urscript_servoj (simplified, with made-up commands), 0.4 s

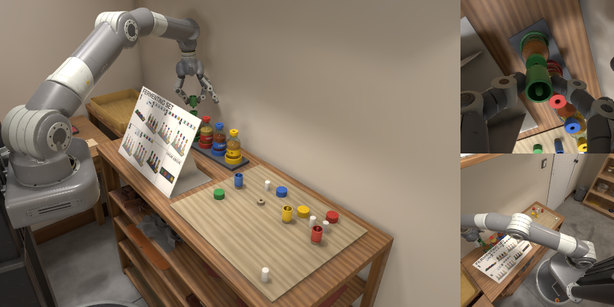R joints -45 59 -6 48 -21 85 29, 619 493 208, 4 -1 -100, 97 -23 4, 24, tips 0 -24 175, 30 94 176, 0 24 177, -30 95 177. Torso joints 810. Base. Camera 140 -897 796, 37 78 -50, 91 -42 1
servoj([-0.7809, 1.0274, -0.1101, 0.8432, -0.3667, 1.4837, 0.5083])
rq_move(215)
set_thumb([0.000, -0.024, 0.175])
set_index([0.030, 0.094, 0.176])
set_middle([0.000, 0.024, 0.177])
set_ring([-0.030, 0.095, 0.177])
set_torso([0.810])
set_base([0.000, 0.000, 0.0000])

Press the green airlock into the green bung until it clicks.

servoj([-0.7804, 1.0326, -0.1083, 0.8509, -0.3613, 1.4666, 0.5148])
rq_move(239)
set_thumb([0.000, 0.003, 0.163])
set_index([0.030, 0.095, 0.176])
set_middle([0.000, -0.021, 0.154])
set_base([0.000, 0.000, -0.0004])
